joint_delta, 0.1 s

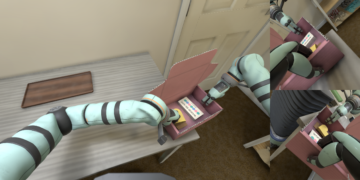R joints 39 53 -15 80 144 -134 -45, 460 -338 844, 0 0 -100, -43 90 0, 5, tips 12 31 104, 17 48 105, 3 49 104. L joints 62 14 -64 107 63 -87 56, 360 -138 841, 0 0 -100, -44 90 0, 11, tips 13 -27 105, 18 -51 105, 4 -50 105. Torso joints 217. Base. Head 0 43. Camera 157 -2 1332, 61 0 -79, 0 -100 0

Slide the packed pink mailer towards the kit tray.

R500500500500500500500496t501514494i499490496m500497499 L500500500500500500500495t500495498i500502499m500502499 B500500500
